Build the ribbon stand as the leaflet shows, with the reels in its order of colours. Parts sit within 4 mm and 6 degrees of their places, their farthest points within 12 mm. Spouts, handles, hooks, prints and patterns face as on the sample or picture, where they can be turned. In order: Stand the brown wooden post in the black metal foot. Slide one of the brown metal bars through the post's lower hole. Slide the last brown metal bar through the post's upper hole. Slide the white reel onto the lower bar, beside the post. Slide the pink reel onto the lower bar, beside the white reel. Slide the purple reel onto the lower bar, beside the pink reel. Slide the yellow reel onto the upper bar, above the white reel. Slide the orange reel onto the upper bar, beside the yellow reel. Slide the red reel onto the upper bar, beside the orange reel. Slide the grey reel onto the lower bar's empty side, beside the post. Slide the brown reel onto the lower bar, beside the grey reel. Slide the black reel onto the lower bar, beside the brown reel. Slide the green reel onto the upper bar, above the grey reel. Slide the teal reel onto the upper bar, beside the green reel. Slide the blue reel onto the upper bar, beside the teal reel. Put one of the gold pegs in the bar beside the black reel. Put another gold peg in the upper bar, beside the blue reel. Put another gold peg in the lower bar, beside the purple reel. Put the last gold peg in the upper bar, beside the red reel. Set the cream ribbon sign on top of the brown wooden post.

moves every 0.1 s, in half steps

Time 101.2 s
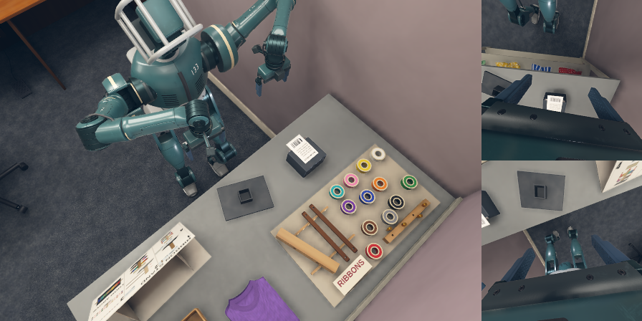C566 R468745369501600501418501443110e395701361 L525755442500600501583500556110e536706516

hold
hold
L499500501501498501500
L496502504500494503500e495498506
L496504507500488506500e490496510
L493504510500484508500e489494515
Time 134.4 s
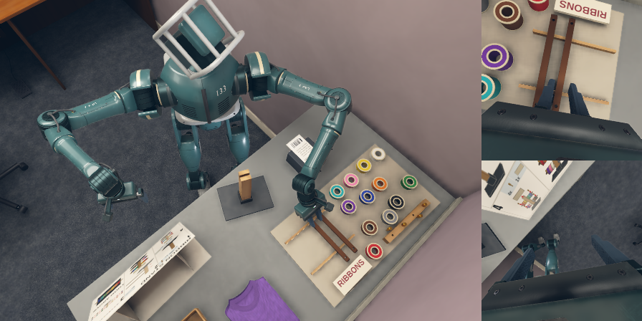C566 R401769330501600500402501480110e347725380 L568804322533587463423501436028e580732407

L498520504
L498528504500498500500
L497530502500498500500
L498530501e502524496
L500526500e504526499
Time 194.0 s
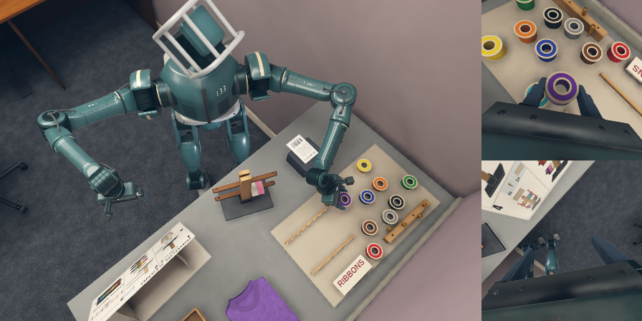C566 R401769329501600500402501480110e347725380 L595802344560579490478504403057e587739418

L459488518515478526500
L459488518516478528500
L459486518516478528500
L459486518513476527500
L458486516513476527500
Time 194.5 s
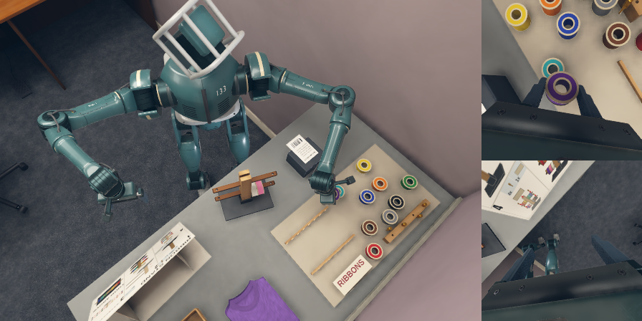C566 R401769330501600500402501480110e347725380 L584799349537592512496515401057e585737413

L458488516515478526500
L458488516515478526500e490492485
L458488516515478526500
L458488516516478528500
L458494516516478528500
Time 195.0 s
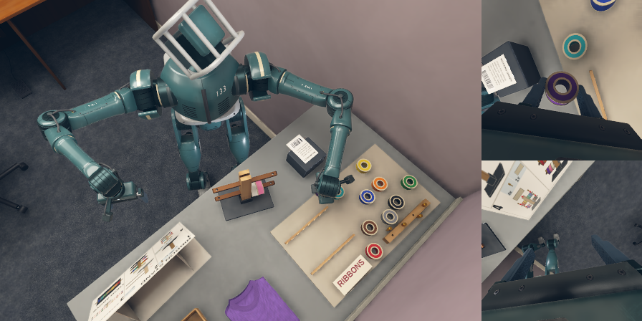C566 R401769330501600500402501480110e347725380 L572795353508595531511530405057e582737409

L458498516513478527500
L458500516513478527500
L457502515515478526500
L457506515516478528500
L458506513516478528500
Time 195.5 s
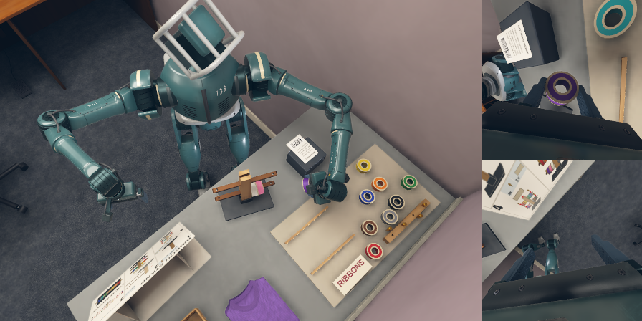C566 R401769329501600500402501480110e347725380 L560796357477587543519547414057e582740408

L458504513515478526500
L457504512513478527500
L457504512513478527500
L458504513516478528500
L457504512516478528500
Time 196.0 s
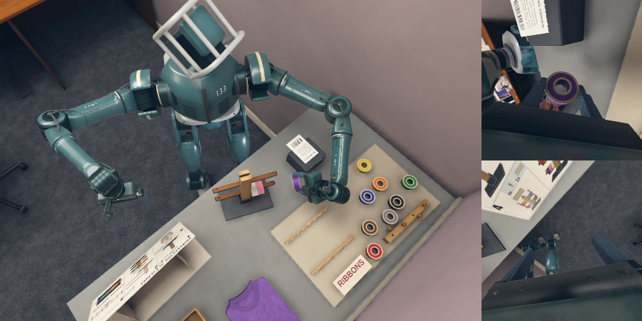C566 R401769330501600500402501480110e347725380 L549797361447571547522564427057e583746409

L459502511513478527500
L459502511513478527500
L459502511515478526500
L460502505513482523500
L464500500508486516500
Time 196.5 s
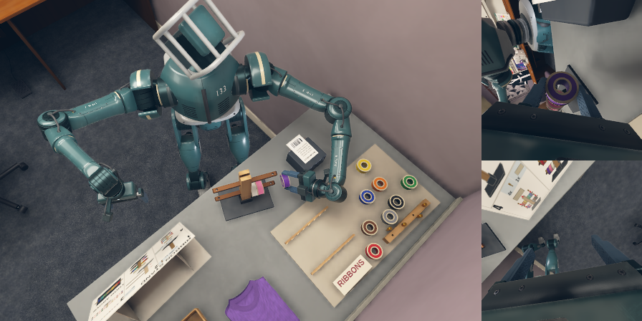C566 R401769330501600500402501480110e347725380 L538797363424550542518578439057e585752412

L472500497506492508500
L479502497
L489500498
hold
hold
L500500500
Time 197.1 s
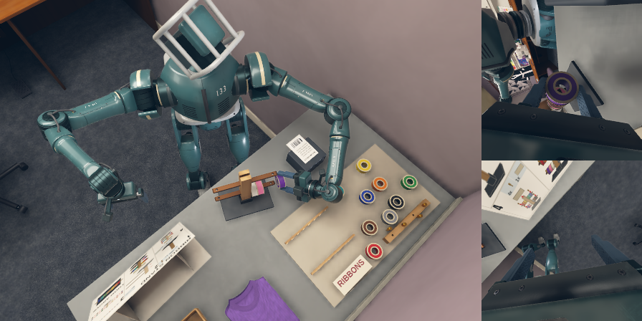C566 R401769330501600500402501480110e347725380 L534797362422548541517579441057e585753412

hold
hold
L496500498498500501500
L491500497
L482500495
L478500493
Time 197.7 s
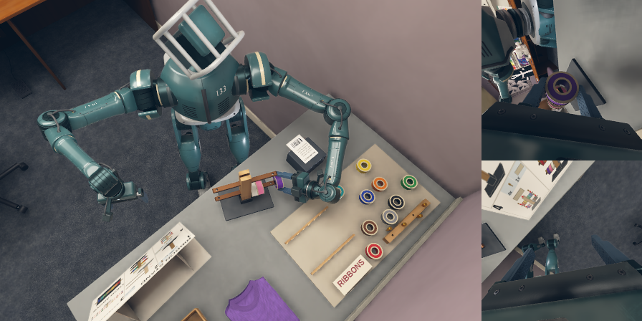C566 R401769330501600500402501480110e347725380 L531797362422548541517579441057e585753411

L473500492
L467500491e490494482
L462500490
L461500488
L469502490
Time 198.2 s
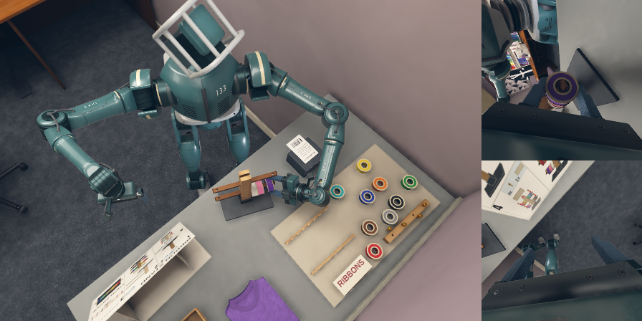C566 R401769330501600500402501480110e347725380 L522797359422548541517579441057e582753407

L478504493
L488504496
L493504497
hold
hold
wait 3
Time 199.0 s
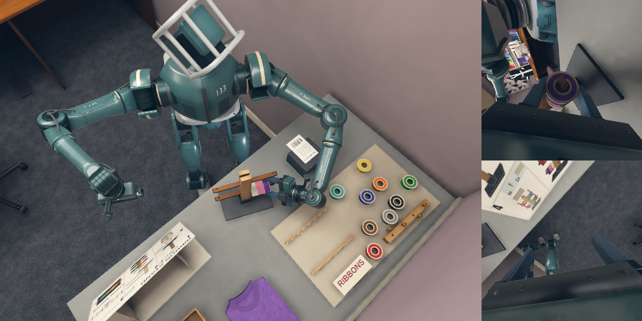C566 R401769330501600500402501480110e347725380 L520798358422548541517579441057e581754405

L500500500499500498511
hold
L500500500500500500500
hold
L503498498
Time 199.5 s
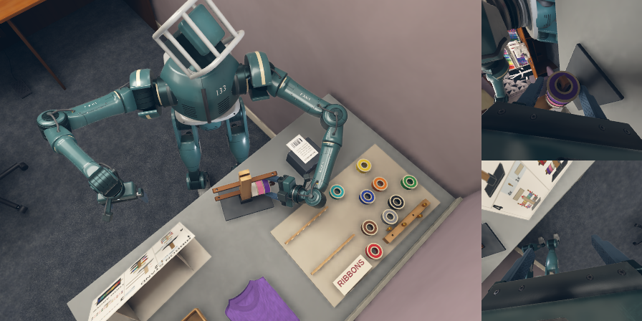C566 R401769330501600500402501480110e347725380 L520798358422548541518578440068e581753405

L509494496
L519486489
L534478482
L543474481499500498500
L550476485498502494500
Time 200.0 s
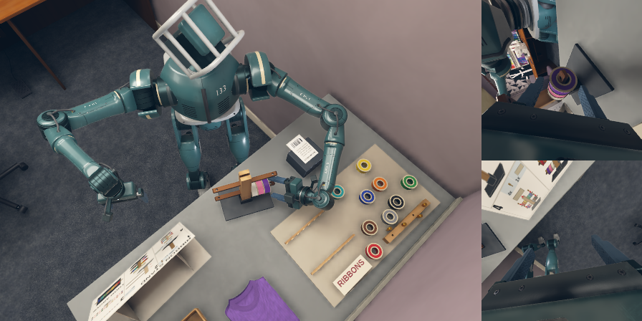C566 R401769329501600500402501480110e347725380 L527794355423549541518578440068e580752405

L557482495498506487500
L562488506498508479500
L569494516497510473503
L574498525495512467500
L575500529495512465500
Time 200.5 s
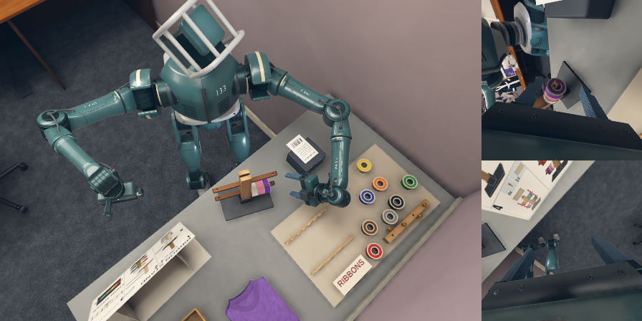C566 R401769330501600500402501480110e347725380 L544791357438565544529571436071e582746407

L575498529495512465500
L578498530495514465500
L578498530495514465500
L577500528495512465500
L578500527495512465500
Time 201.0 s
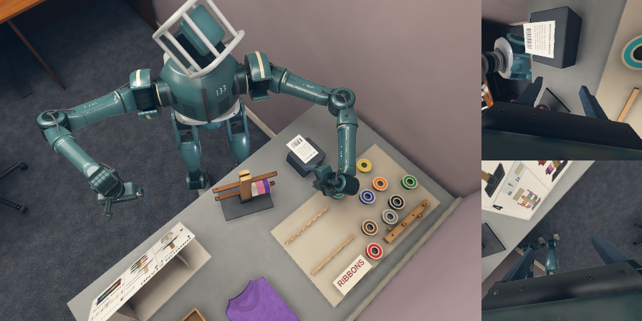C566 R401769330501600500402501480110e347725380 L565791365468583546543556429071e586740414

L578504527495512465500
L578506527497514466500
L578510527497514466500e510488529
L578514527495512465500
L578518527495512465500
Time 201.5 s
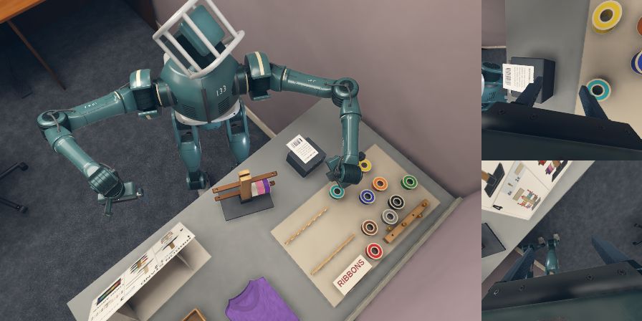C566 R401769330501600500402501480110e347725380 L587793372502590544549537421071e589738423

L578522527495512465500
L577524525495512465500
L577524525494514466500
L577522525494514466500
L577522525495512465500
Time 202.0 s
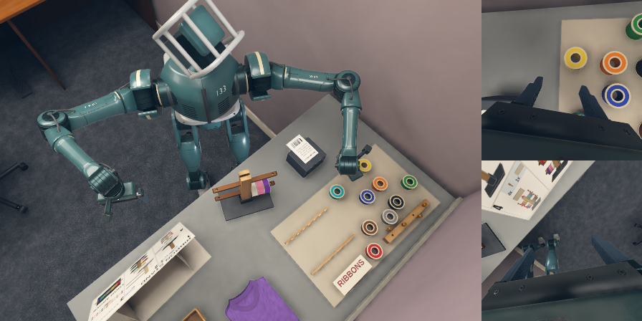C566 R401769330501600500402501480110e347725380 L608800380536586537549517414071e592741433

L576522524495512465500
L573520523495512467500
L559514520497510473500
L538510513498506482500
L521506505498504489500
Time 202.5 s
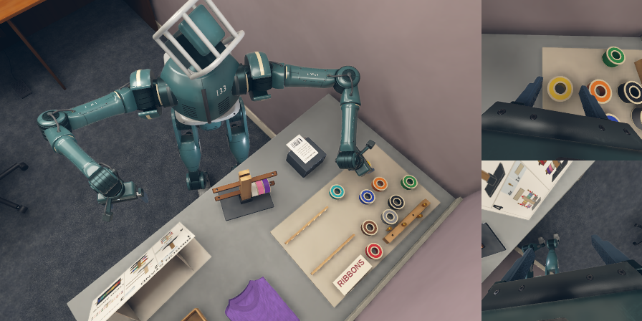C566 R401769330501600500402501480110e347725380 L625805385560574530543501410071e594744441

L509502503
hold
L500500500
hold
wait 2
L499512498
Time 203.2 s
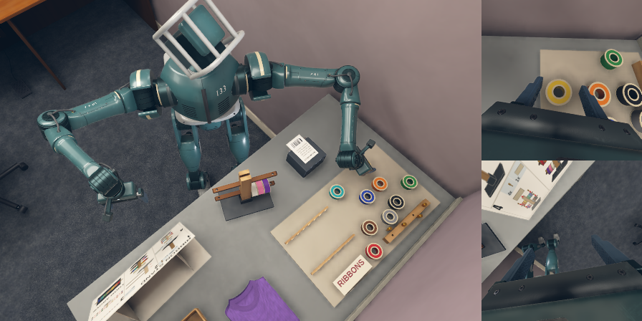C566 R401769330501600500402501480110e347725380 L626805385562573529542500409071e594745442

L497522499e498494489
L498530501e499500488
L499530498e500510493
L500532500
L500528500
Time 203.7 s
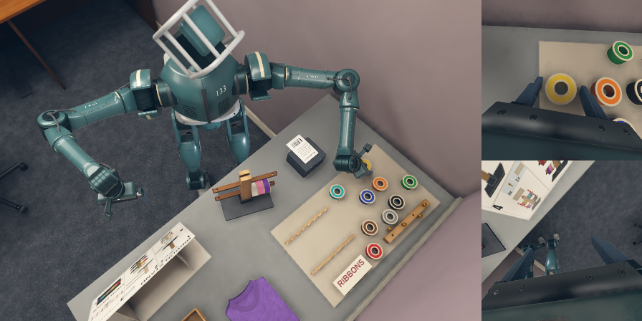C566 R401769330501600500402501480110e347725380 L626813385562573529543500410071e594746439

L500518500
L500512500
hold
L500502500
L500500500500500500480
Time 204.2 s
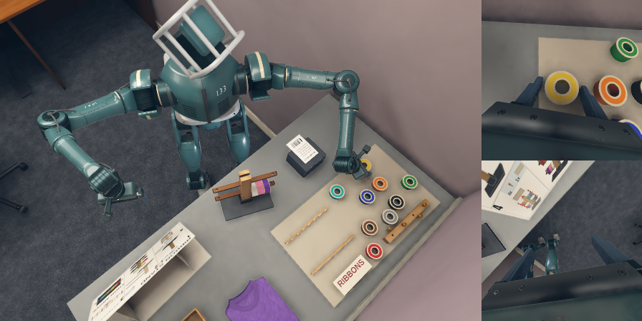C566 R401769330501600500402501480110e347725380 L626815385562573529543500410071e594746438

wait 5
L500500500500500500492
hold
hold
hold
hold
L500490500
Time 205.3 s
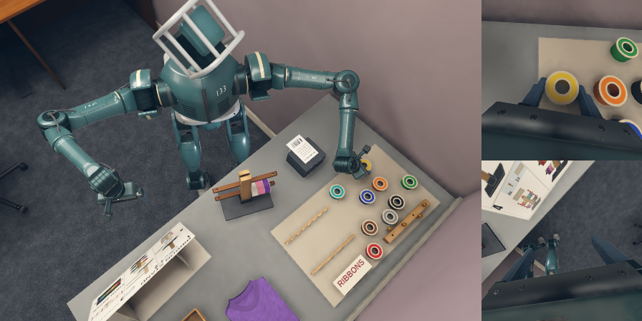C566 R401769330501600500402501480110e347725380 L626816385562573529543500410058e594746438

L500476500
L494460499499500503500
L486450497499500506500
L469456494496498515500
L452466486494498523500
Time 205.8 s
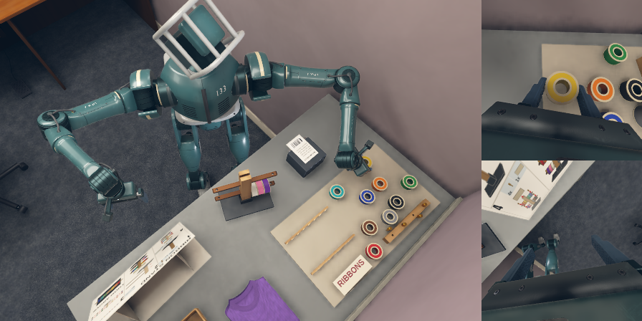C566 R401769330501600500402501480110e347725380 L622806385558577528543501410058e594745442

L438474484494498531500
L433480483492498534500
L430480482492498534500
L430480482493498536500
L430480482493498536500
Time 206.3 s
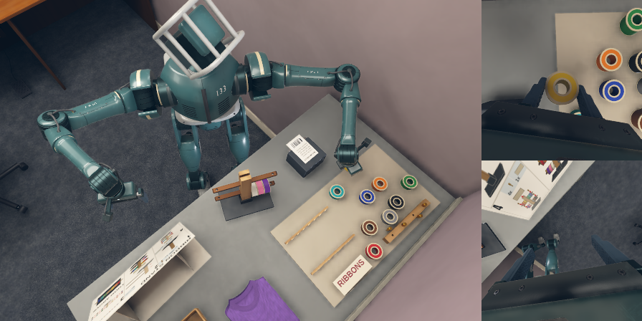C566 R401769330501600500402501480110e347725380 L604799380531593522542508410058e594743442

L430478482492496534500
L430478482492496534500
L430478482492498534500
L430478482490498536500
L427476481491498537500e499490498
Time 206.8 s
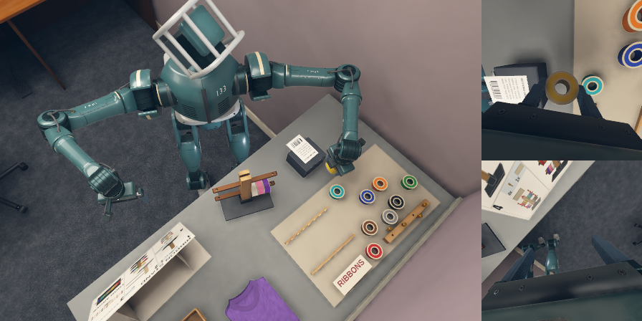C566 R401769329501600500402501480110e347725380 L585793375499599515541514410058e594742441

L428474483493498536500
L429474480492498534500
L430474482492498534500
L430474482491498537500
L430474482491498537500
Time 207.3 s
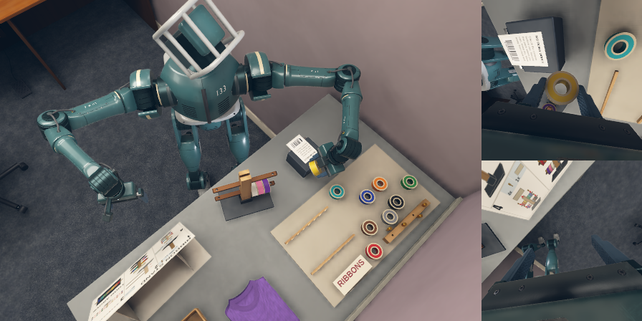C566 R401769330501600500402501480110e347725380 L565786370466594507536520409058e594741440

L430472482492498534500
L430472482492498534500
L430470482492498534500
L432470481493498536500
L433470483492498534500
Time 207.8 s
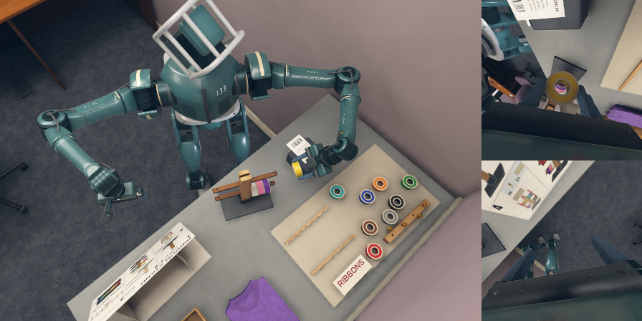C566 R401769330501600500402501480110e347725380 L546777365437578500531525408058e594742438

L438476484493498529500
L449482486495498521500e498496494
L464492490498498511500
L479496495
L492500498
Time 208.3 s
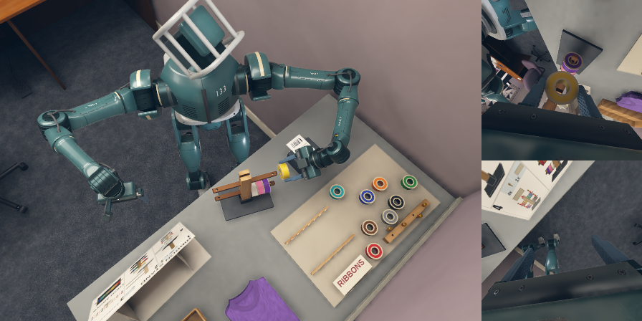C566 R401769329501600500402501480110e347725380 L534773362425566496528526408058e593742436

L497500499
hold
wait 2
L494500499
L489500498498500501500
L482500495
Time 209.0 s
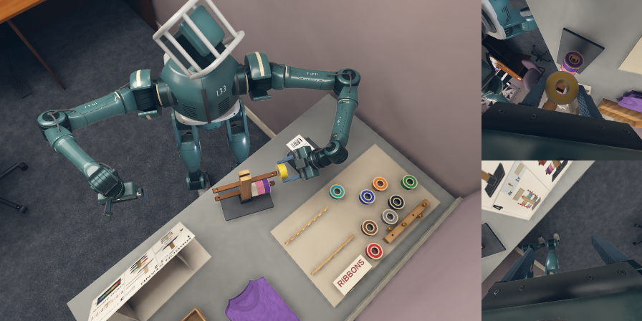C566 R401769330501600500402501480110e347725380 L533773362425566496528526407058e593742436

L476500492
L469500490
L463500488
L458500487
L455498487
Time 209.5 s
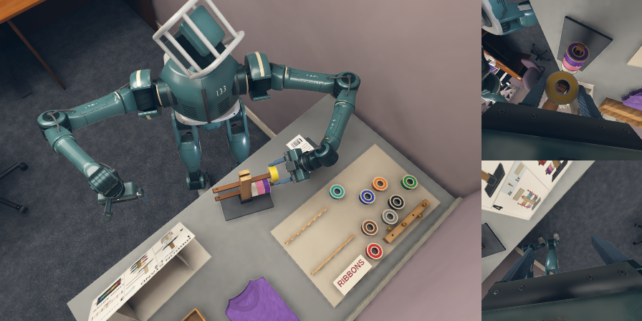C566 R401769330501600500402501480110e347725380 L524774359425566496528526407058e592741431

L454498485
L454500485
L454502485
L455500487
L464502490
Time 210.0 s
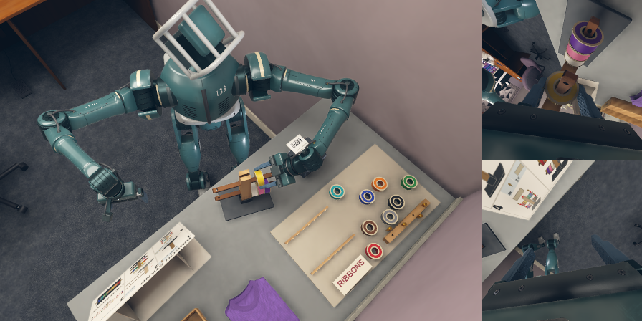C566 R401769329501600500402501480110e347725380 L511774355425566496528526408058e589739422

L477504494
L488504496
L493504497
hold
hold
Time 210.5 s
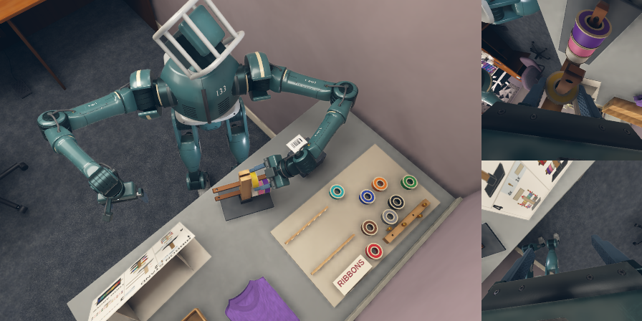C566 R401769330501600500402501480110e347725380 L508775354425566496528526408058e588739420

hold
hold
hold
L500500500499500498511
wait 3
L503496501
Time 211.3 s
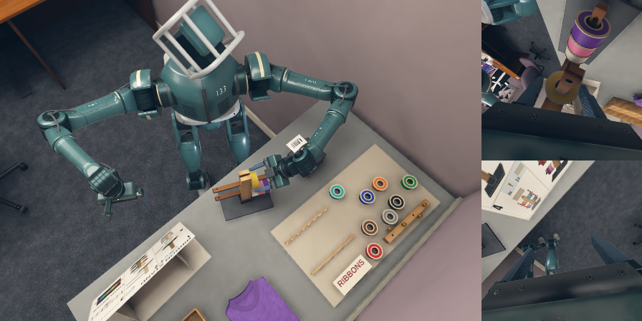C566 R401769330501600500402501480110e347725380 L508775354426567496528525407069e588739420

L508492502
L518484502
L530474502
L542472501502500499500
L551478504501500494500e504486517
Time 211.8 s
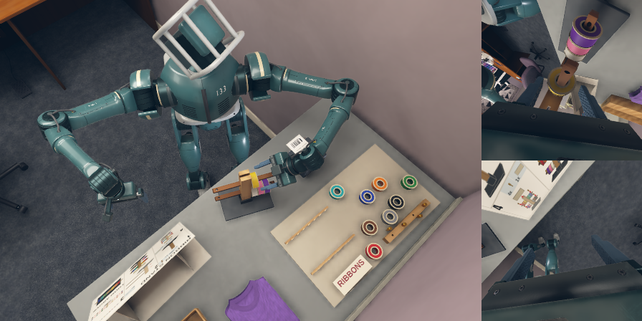C566 R401769330501600500402501480110e347725380 L514770354426567496528525408069e589738423

L564490505501502487500
L579508507503504479500
L594524507504504471500
L602534508505504465500
L608538510506504462500
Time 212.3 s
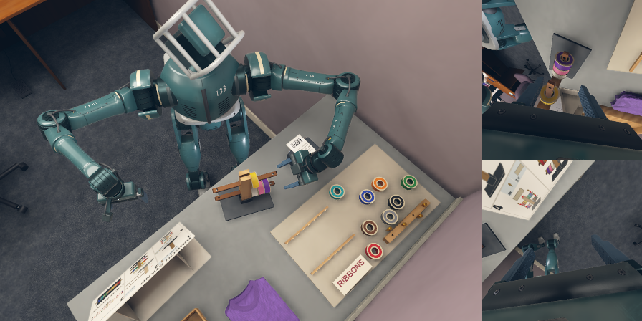C566 R401769330501600500402501480110e347725380 L536773356442581500530521407069e590736427

L608540510506504462500
L608540510506506462500
L609538511506506462500
L610536510506504462500e501494504
L609536508506504462500e499494503
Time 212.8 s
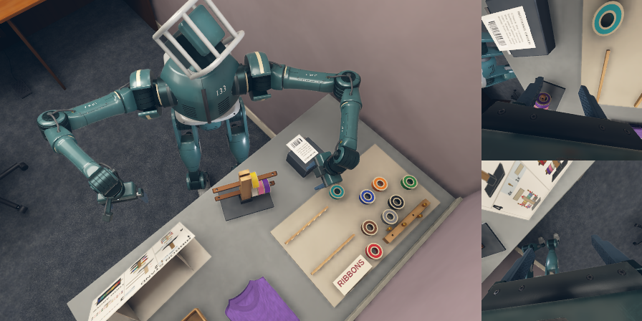C566 R401769330501600500402501480110e347725380 L566783359473596506533516407069e591736429

L609536508506504462500e500500500
L609536508506506462500e500502500
L609536508506506462500
L609534508503506462500
L609534508503504462500
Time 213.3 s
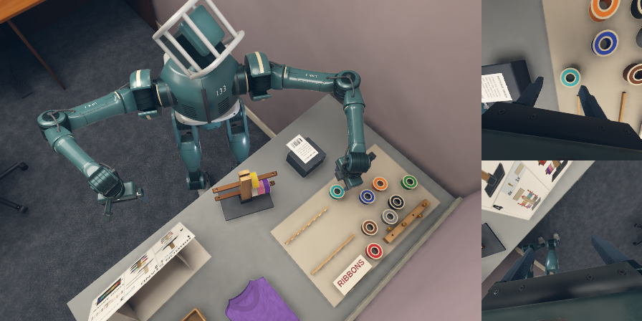C566 R401769329501600500402501480110e347725380 L596793361507599512533509406069e591737429

L609532508506504462500
L609532508506506462500
L609532508505506461500
L607530508504506463500e499508491
L603528506505506465500e496506483
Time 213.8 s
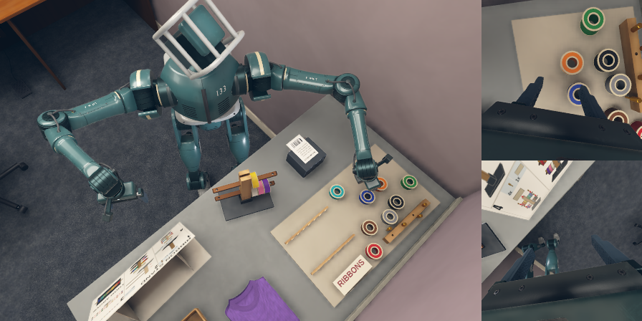C566 R401768330501600500402501480110e347725380 L626801364540590516531503405069e591740428

L584524504503504469500e496506483
L556516501500504478500e499508491
L529508500499504488500
L512504499
hold
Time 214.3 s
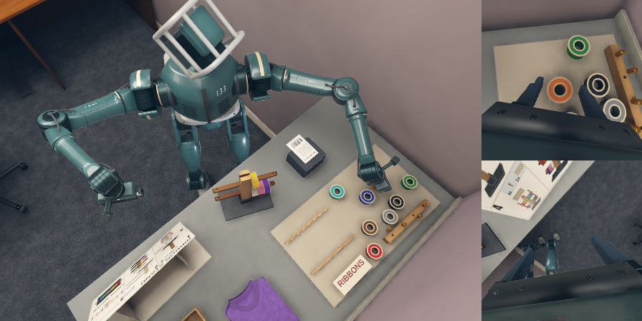C566 R401769330501600500402501480110e347725380 L639805365555582517529500404069e591741426

hold
hold
L500500500
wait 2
L500512500500498500500
L500524500
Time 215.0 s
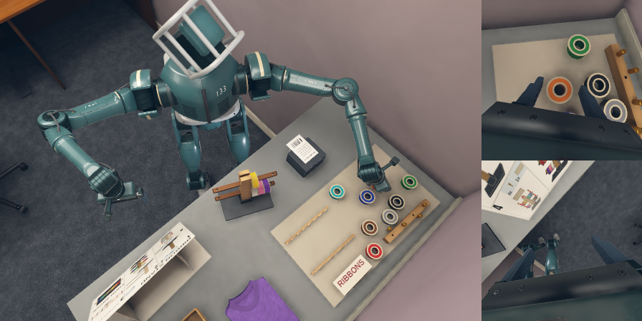C566 R401769330501600500402501480110e347725380 L639807365555582517530499405069e590742425

L499530498
L499532498
L500530500
L500528500
L500520500
